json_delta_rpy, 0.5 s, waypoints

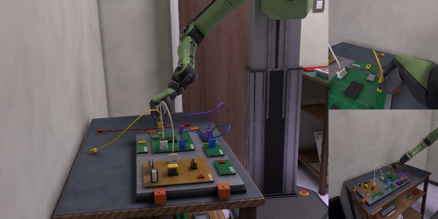R 387 -596 860, 43 -5 -90, 2 -100 7, 5, tips 15 33 124, 15 60 125, 6 45 63, -10 44 56. Base. Camera 1671 -613 1271, -96 3 -27, 4 100 -5

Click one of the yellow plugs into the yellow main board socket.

{"arm": {"position": {"x": 0.0, "y": -0.3, "z": -10.7}, "rotation": {"roll": 0.7, "pitch": -0.7, "yaw": 0.0}, "grip": 0.00, "thumb": {"thumb_x": 3.9, "thumb_y": 19.4, "thumb_z": -6.2}, "index": {"index_x": 4.3, "index_y": -21.9, "index_z": -8.7}, "middle": {"middle_x": -0.1, "middle_y": 0.0, "middle_z": -0.1}, "ring": {"ring_x": 0.0, "ring_y": -0.4, "ring_z": 0.0}}}
